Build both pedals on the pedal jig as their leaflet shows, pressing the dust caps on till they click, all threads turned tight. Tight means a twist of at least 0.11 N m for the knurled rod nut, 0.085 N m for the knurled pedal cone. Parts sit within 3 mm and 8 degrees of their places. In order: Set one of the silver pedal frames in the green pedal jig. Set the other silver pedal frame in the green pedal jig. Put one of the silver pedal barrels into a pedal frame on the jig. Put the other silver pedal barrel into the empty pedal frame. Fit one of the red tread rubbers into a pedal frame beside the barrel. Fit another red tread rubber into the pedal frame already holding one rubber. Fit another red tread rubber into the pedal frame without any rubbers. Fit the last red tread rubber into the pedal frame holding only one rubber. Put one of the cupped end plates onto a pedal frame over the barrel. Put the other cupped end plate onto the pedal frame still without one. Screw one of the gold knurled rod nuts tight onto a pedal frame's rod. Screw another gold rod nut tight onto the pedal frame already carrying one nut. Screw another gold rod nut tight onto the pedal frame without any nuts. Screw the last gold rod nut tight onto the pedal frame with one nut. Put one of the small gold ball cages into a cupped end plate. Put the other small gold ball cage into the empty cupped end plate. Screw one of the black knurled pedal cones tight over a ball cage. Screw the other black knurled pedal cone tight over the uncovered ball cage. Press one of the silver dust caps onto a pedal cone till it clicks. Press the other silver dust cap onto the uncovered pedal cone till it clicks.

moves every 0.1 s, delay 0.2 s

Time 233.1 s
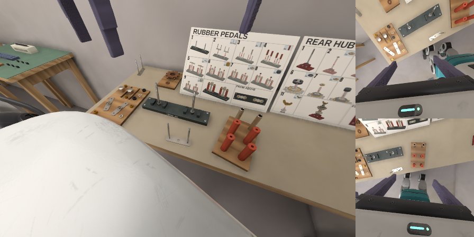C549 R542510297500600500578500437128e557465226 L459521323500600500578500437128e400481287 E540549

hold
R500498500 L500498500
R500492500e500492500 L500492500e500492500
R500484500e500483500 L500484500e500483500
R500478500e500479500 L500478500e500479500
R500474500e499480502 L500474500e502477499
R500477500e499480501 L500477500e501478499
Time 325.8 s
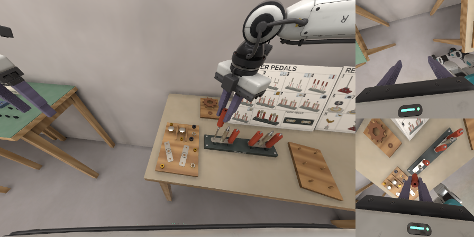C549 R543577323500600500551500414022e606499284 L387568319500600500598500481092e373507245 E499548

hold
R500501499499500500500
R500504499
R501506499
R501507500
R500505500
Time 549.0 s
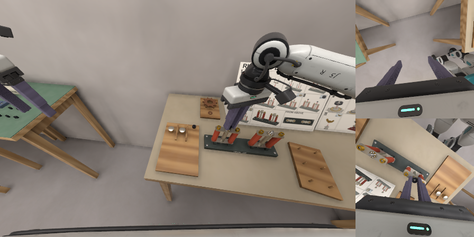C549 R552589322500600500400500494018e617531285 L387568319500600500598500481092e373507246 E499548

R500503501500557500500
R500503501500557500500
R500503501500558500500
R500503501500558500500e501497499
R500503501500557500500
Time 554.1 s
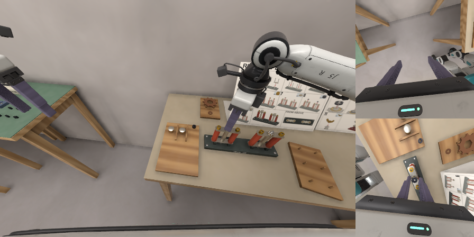C549 R552588322500600501558499581027e616533285 L387567319500600500598500481092e373507245 E499548

hold
hold
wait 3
R500500500500503500500
R500501500500516500500
R500501500500532500500
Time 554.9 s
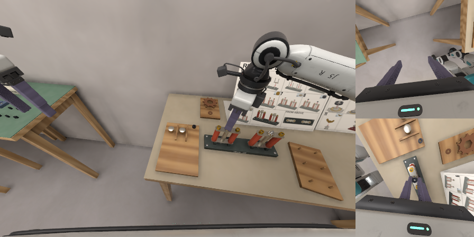C549 R552588322500600501558499581019e616533285 L387567319500600500598500481092e373507245 E499548

R500502500500544500500
R500503500500550501500
R500503500500552501500e502498499
R500503500500553500500
R500503500500554500500
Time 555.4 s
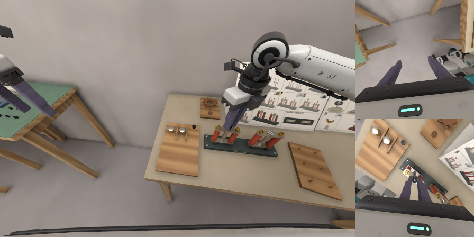C549 R552589322500600501595499531019e616534285 L387567319500600500598500481092e373507246 E499548

R500503500500554500500
R500503500500554500500
R500503500500553501500
R500503500500553501500e501499500
R500503500500554500500
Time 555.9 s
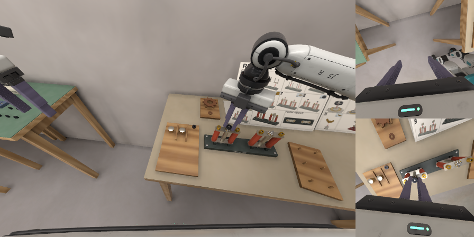C549 R552589322501600500568500427019e616533285 L387568319500600500598500481092e373507246 E499548

R499503500500554500500
R499503500500553500500
R499503500500553500500
R499503501500554500500e501498499 Le500501500
R499503501501554500500
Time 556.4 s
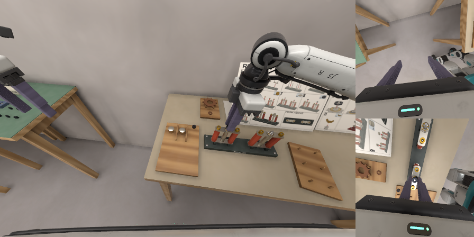C549 R552589322501600500482500402019e616533285 L387568319500600500598500481092e373507246 E499548

R500503501501554500500
R500503501501553500500
R500503501500553500500
R500503501500554500500
R500503501501554500500e502497498
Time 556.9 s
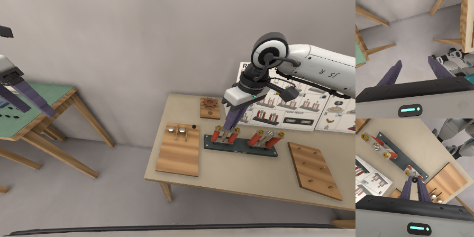C549 R552589322500600500406500465019e616532285 L387568319500600500598500481092e373507246 E499548

R500503501501554500500
R500503501500554500500
R500503501500553500500
R500503501500553500500
R500503501500554500500
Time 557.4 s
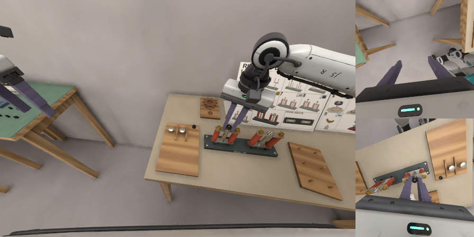C549 R552589322500600500429500571019e617531285 L387568319500600500598500481092e373507246 E499548

R500503501500553500500e501497499
R500503501500546500500
R500503501500538500500
R501503501500522500500
R500503500500507500500
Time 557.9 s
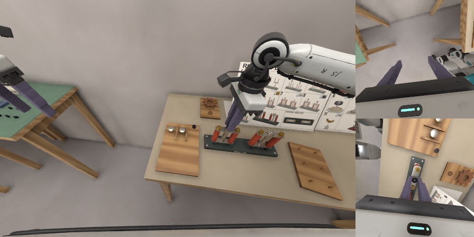C549 R552589322500600500509500600019e617530285 L387567319500600500598500481092e373507246 E499548

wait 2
R500501500500499500510
R500500500500499500508
hold
R500500500500497500500
R500500500500484500500
